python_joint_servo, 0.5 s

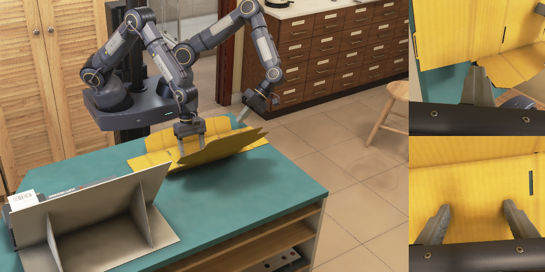R joints -48 56 -33 90 3 34 26, 531 -2 897, 26 -1 -96, -3 -100 0, 69. L joints 49 38 32 96 5 60 -24, 446 252 922, 1 -71 -71, 0 -71 71, 0. Torso joints 518. Base. Camera 1795 -643 1884, -74 40 -54, 47 88 2
right.servo_j([-0.831, 0.975, -0.568, 1.571, 0.045, 0.602, 0.447])
right.gripper.move(0.069)
left.servo_j([0.857, 0.657, 0.560, 1.673, 0.090, 1.047, -0.416])
left.gripper.move(0.000)
torso.move(0.518)
base.move(0.000, 0.000, 0.000)

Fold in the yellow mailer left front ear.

right.servo_j([-0.823, 0.989, -0.564, 1.572, 0.046, 0.589, 0.445])
right.gripper.move(0.070)
left.servo_j([0.788, 0.648, 0.575, 1.781, 0.102, 0.923, -0.353])
